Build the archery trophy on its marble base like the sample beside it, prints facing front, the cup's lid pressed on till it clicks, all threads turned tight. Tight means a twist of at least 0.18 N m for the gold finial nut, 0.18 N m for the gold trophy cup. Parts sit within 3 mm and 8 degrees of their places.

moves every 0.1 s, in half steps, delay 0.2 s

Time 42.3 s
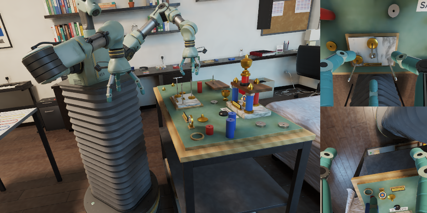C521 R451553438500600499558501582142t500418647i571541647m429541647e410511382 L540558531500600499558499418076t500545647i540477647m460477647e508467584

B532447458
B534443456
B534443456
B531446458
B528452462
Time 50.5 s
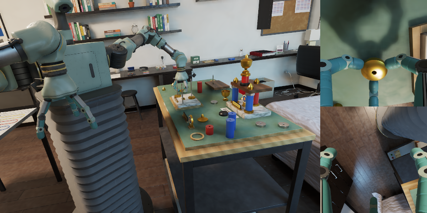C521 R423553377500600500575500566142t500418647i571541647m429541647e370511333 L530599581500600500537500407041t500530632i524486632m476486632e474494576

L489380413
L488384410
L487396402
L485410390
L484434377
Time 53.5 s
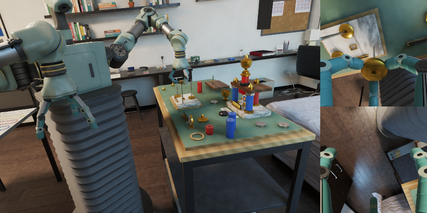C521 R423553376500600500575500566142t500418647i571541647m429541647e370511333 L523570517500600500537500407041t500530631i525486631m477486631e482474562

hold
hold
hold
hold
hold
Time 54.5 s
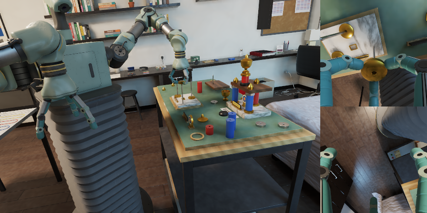C521 R423553376500600500575500566142t500418647i571541647m429541647e370511333 L522570517500600500537500407041t500529632i524486632m476486631e482474562

L499506502
hold
Lt500495498i496505498m506503498
hold
L498498499
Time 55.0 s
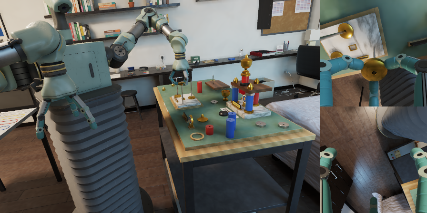C521 R423553376500600500575500566142t500418647i571541647m429541647e370511333 L522572517500600500537500407041t500529632i524486632m475486631e483475562

hold
hold
L498516499
L498544499
L497570501
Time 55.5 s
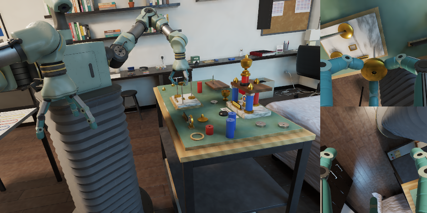C521 R423553376500600500575500566142t500418647i571541647m429541647e370511333 L522572517500600500537500407041t500529632i524486632m476486631e483475562

L499580502
L499570502
L497554501
L497536501
L497526501
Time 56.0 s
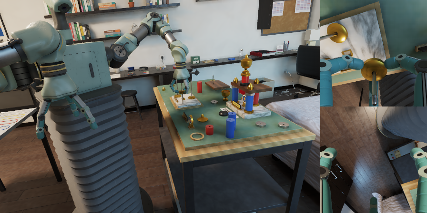C521 R423553376500600500575500566142t500418647i571541647m429541647e370511333 L522587517500600500537500407041t500529632i524486632m476486632e490483562

L500516500
hold
hold
hold
Li496504499m505503499
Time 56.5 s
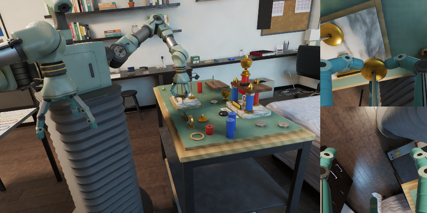C521 R423553376500600500575500566142t500418647i571541647m429541647e370511333 L522591517500600500537500407041t500529632i524486632m476486632e492485562

Lt500501504i502500506m499499506
Lt500519514i519490515m482489515
Lt500540516i532482516m468481516
Lt500544510i539477509m461477509
L496496500
Lt500517498
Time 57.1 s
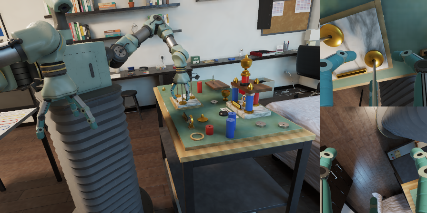C521 R423553376500600500575500566142t500418647i571541647m429541647e370511333 L523591517500600500537500407107t500563649i552470649m448470649e493485561

Lt500509498i509494498m491495498
hold
Lt500501500
Lt500501500
L497492501t500493500i495503500m505503500
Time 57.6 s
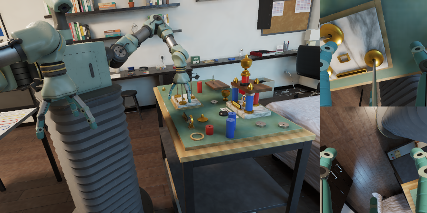C521 R423553376500600500575500566142t500418647i571541647m429541647e370511333 L523591517500600500537500407142t500581647i571459647m430459647e492485562

L496472499500502500500t500488500i489506500m511506500
L498446495500506500500i490506500m510506500
L498414489500514500500t500491500i491506500m509506500
L496392482500522500500t500494500i491506500m509506500
L496384471500536500500t500495500i490506500m510506500
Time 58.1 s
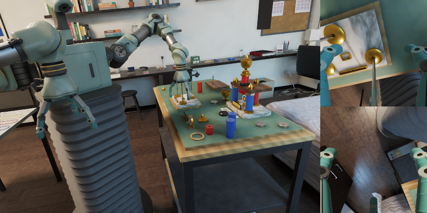C521 R423553376500600500575500566142t500418647i571541647m429541647e370511333 L523584517500600500534500406122t500569647i560465647m440465647e490481562

L496392460500548500500t500495500i490505500m510505500
L495428449500562500500t500494500i490505500m510505500
L497466444500570500500t500493500i490506500m510506500
L497504439499574502500t500492500i490506500m510506500
L499526438499576502500t500492500i490506500m510506500
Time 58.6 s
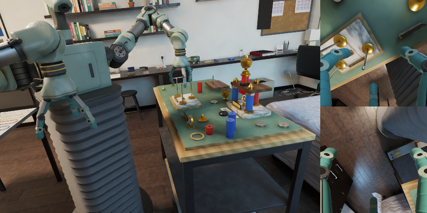C521 R423553376500600500575500566142t500418647i571541647m429541647e370511333 L522565508501600500499500400094t500560647i546473647m455473647e486473559

L497538439500576500500t500491500i490506500m510506500
L497544439500576500500t500492500i490506500m511506500e568550472
L495546438498574499500t500492500i489506500m511506500e569558470
L496546437498574499500t500489500i490506500m510506500
L498546437498574499500t500488500i495503500m505503500
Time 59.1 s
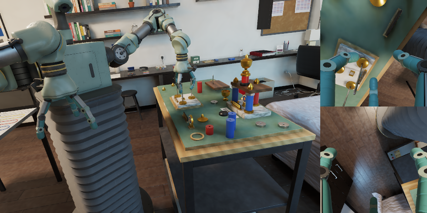C521 R423554376500600500575500566142t500418647i571541647m429541647e370511333 L523572497500600501452500412067t500549647i533481647m468481647e496478554

L497548439500576500500t500487500i496502500m503502500
L497548439500576500500t500491499
L496546441500574500500t500496498i493504498m506504498
L497542445498566499500t500495500i499501500m501501500
L496536452498558499500t500497500i497502499m503502499
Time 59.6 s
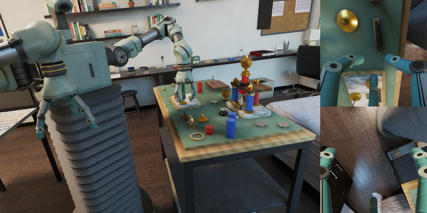C521 R423554376500600500575500566142t500418647i571541647m429541647e370510333 L522583482500600501411500455043t500532646i524486647m476486647e512493544

L495528462498546499500t500494499i495503498m506503498
L496520471498536499500t500499500i501500500m499500500
Li503498501m497498501
Lt500501501
L498498499500502500500
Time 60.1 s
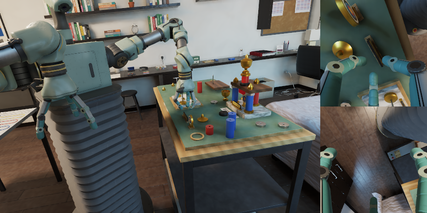C521 R423554376500600500575500566142t500418647i571541647m429541647e370510333 L522590474500600500401500487036t500528646i522488646m479488646e518494534

hold
hold
L496496500
Le500480483
Le499452463
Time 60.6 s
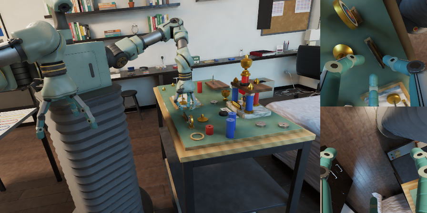C521 R423553376500600500575500566142t500418647i571541647m429541647e370510333 L522590474500600500401500488040t500528647i524486647m476486647e518494534

L497496501e497426439
Le495418428
Le493420421
Le491426414
Le488430406
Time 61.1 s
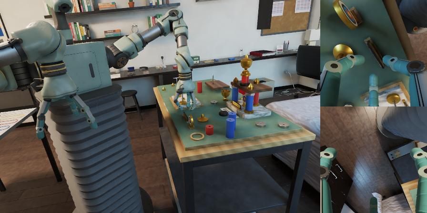C521 R423553376500600500575500566142t500418647i571541647m429541647e370510333 L522590474500600500401500488040t500528647i524486647m476486647e517481523

Le485438401
Le483446400
Le485456403
Le489472426
hold
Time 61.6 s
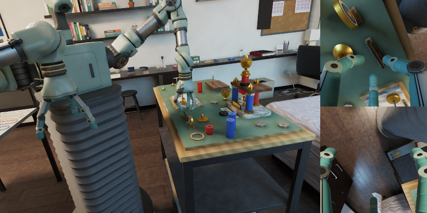C521 R423554376500600500575500566142t500418647i571541647m429541647e370510333 L522590474500600500401500488040t500528647i524486647m476486647e514467504

hold
hold
hold
L495514502t500495500i495503500m505503500e512518496
L493532502e524532494
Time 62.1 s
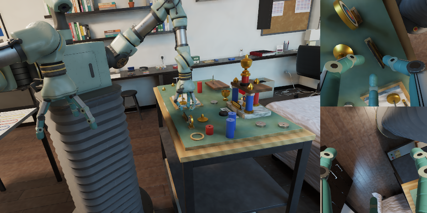C521 R423553376500600500575500566142t500418647i571541647m429541647e370510333 L522590474500600500401500488040t500528647i524486647m476486647e513465498

L493546502500502500500t500495500e531548497
L496548500t500495500i495503500m505503500e532552505
L496540500t500495500i495503500m505503500e527546512
L497528503t500495500i495503500m505503500e522538515
L497514501t500495500i495503500m505503500
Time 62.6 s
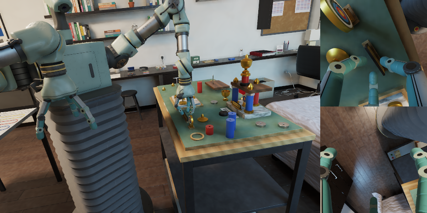C521 R423554376500600500575500566142t500418647i571541647m429541647e370511333 L522598474500600500401500489025t500521647i518490647m482490647e518473499

Lt500495500i495503500m505503500
Lt500495500i495503500m505503500
Lt500495500i495503500m505503500
Lt500495500i495503500m505503500
Lt500499500i495503500m505503500
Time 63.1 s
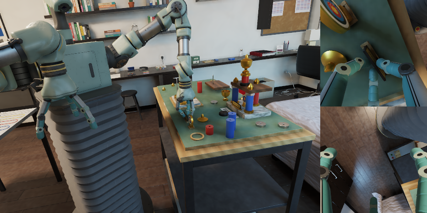C521 R423554376500600500575500566142t500418647i571541647m429541647e370510333 L522600474500600500401500489010t500514647i511494647m489494647e519476500

Li494504499m501501499
Lt500492497i491506495m509506495
L496498500t500478488i478514482m523514482
Lt500468478i467520467m534520468
Lt500466474i465522462m535522462
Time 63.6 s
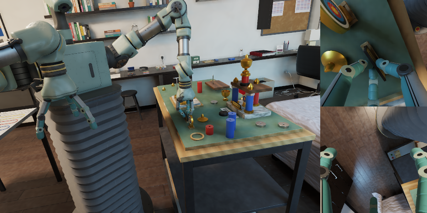C521 R423554376500600500575500566142t500418647i571541647m429541647e370510333 L522600474500600500401500489002t500512647i506496647m494496646e519476500

Lm536521462
Lt500468476i465522462
hold
L497486501e495494507
L497464501e487482523
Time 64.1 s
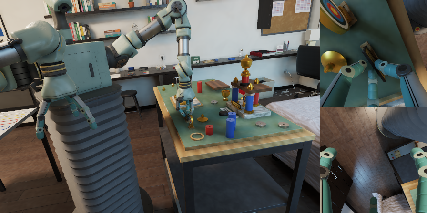C521 R423553376500600500575500566142t500418647i571541647m429541647e370510333 L522600474500600500401500489000t500510646i505496646m495496645e519476500

L497436514503500499500e475470561
L493414536504500500500e460458592
L488404562e444448605
L485404582504500501500e428442603
L484406594504500501500e417438597
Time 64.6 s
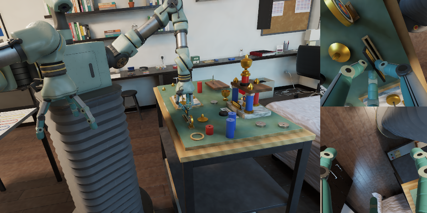C521 R423554376500600500575500566142t500418647i571541647m429541647e370510333 L521588479500600502401500489000t500510646i505496646m495495645e513469514

L486410601e407442591
L485412605504500501500e402454598
L486414608506500502500e398470603
L486426614e398490609
L485442620506498500500e403498596
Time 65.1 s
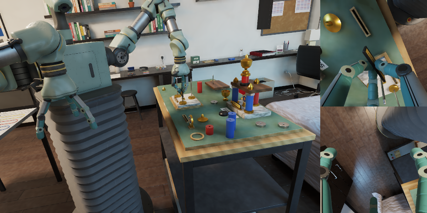C521 R423553376500600500575500566142t500418647i571541647m429541647e370510333 L519570499499600503401499489000t500510646i505496646m495496645e493458536

L485474627e416516590
L486508625506500500500e440522570
L486548612e475534550
L489580594506500502500e512540530
L492598567506500500500e540546519
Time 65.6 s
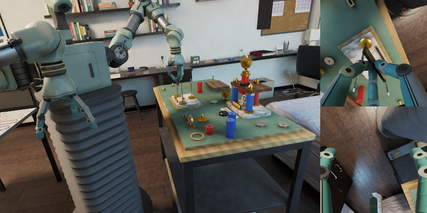C521 R423553377500600500575500566142t500418647i571541647m429541647e370511333 L516566524498600505401499488000t500510646i505496646m495496645e476461555

L494600545506500500500
L494590523
L494572511504500500500
L495548502
hold
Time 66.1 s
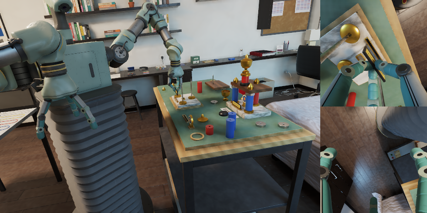C521 R423554376500600500575500566142t500418647i571541647m429541647e370510333 L515586534498600508401499488000t500510646i505496646m495495645e485471558

L498506499
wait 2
L497498501
L496502500
L496504500501500498500
L494506498
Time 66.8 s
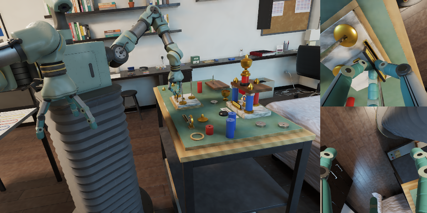C521 R423553376500600500575500566142t500418647i571541647m429541647e370510333 L515589534498600509401499488000t500510646i505496646m495495645e488473558

L494506498
L496508500
L496508500
L497508501
L498506499
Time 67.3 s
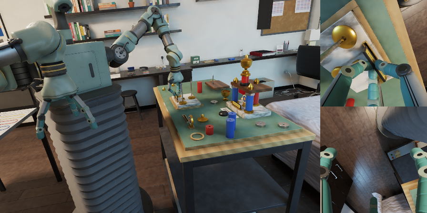C521 R423553376500600500575500566142t500418647i571541647m429541647e370510333 L515591534499600510401500488000t500510646i505496646m495495645e489475558

L498504495
L498500493
L498498493
L498498495
L498498495
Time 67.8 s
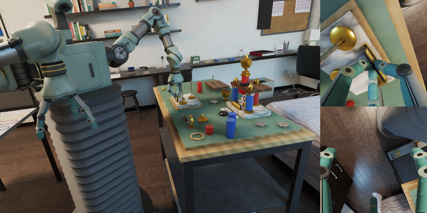C521 R423553376500600500575500566142t500418647i571541647m429541647e370510333 L515593533499600510401500488000t500510646i505496646m495496645e490476558

hold
hold
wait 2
L498498499498500499500
L497500503494500498500
L497502503492500497500
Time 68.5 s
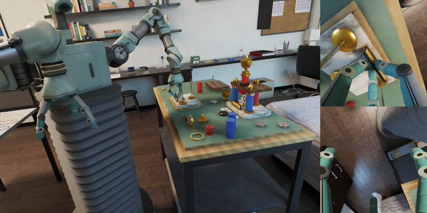C521 R423553376500600500575500566142t500418647i571541647m429541647e370510333 L515593533498599510401500488000t500510646i505495646m495495645e490476558

L496502505490500498500
L497502503490500498500
L497502503490500498500
L497502503492498499500
L497502503492500499500
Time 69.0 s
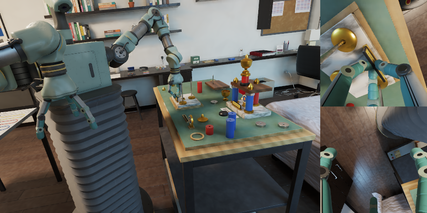C521 R423553376500600500575500566142t500418647i571541647m429541647e370510333 L515594533499600504401500488000t500510646i505495646m495495645e488476560

hold
L497500501
hold
hold
L497498501t500483490i479513484m520513484
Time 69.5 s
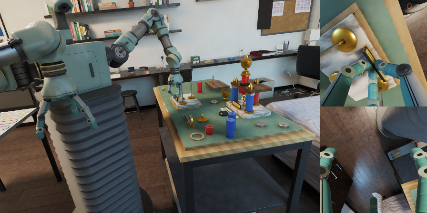C521 R423553376500600500575500566142t500418647i571541647m429541647e370510333 L515595533500600500401500488000t500510646i505495646m495495645e487477561

Lt500501500i499500500m501500500
Lt500501500i501499500m499499500
L497494501t500502500i502499500m498499500
L497480501t500503499i503499499m497499499
L497460501t500507500i508496500m492496500
